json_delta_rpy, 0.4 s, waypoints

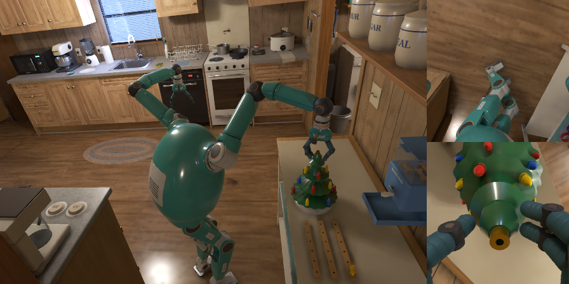R 383 -477 280, 0 0 -100, -38 92 0, 42, tips 0 -30 145, 12 29 146, -12 29 147. L 238 525 270, 0 0 -100, 89 -46 0, 126, tips 0 75 145, 12 -74 147, -12 -74 147. Base. Camera -457 -1080 1000, 41 74 -53, 83 -55 -12

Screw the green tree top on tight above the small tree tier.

{"right": {"position": {"x": 0.9, "y": 0.7, "z": 1.6}, "rotation": {"roll": -0.1, "pitch": -0.3, "yaw": 49.1}, "thumb": {"thumb_x": 0.0, "thumb_y": -0.5, "thumb_z": -0.1}, "index": {"index_x": 0.0, "index_y": -0.2, "index_z": 0.0}, "middle": {"middle_x": 0.0, "middle_y": 0.9, "middle_z": -0.1}}, "left": {"position": {"x": -0.4, "y": 0.2, "z": 0.5}, "rotation": {"roll": -0.4, "pitch": -0.1, "yaw": -0.1}}, "base": {"forward": -0.2, "left": -0.3, "turn_left": 0.0}}
